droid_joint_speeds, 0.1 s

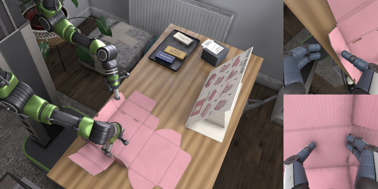R joints -13 10 74 39 -76 98, 509 -57 819, 0 -1 -100, -4 -100 1, 79, tips 0 -48 145, 12 48 147, -12 48 146. L joints -4 -23 113 26 -58 136, 363 163 857, 1 0 -100, 78 -63 0, 47, tips 0 33 129, 12 -31 131, -12 -32 131. Torso joints 733. Base. Camera 850 -451 1900, -28 53 -80, 86 51 3

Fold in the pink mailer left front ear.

[0.01, 0.01, -0.06, 0.03, 0.03, -0.07, 0.37, 0.000, 0.000, 0.000, 0.000, 0.000, 0.000, 0.000, 0.000, 0.000, 0.00, 0.00, 0.00, 0.00, -0.01, 0.01, 0.62, 0.000, 0.000, 0.000, 0.000, 0.000, 0.000, 0.000, 0.000, 0.000, -0.002, 0.000, 0.000, 0.00]
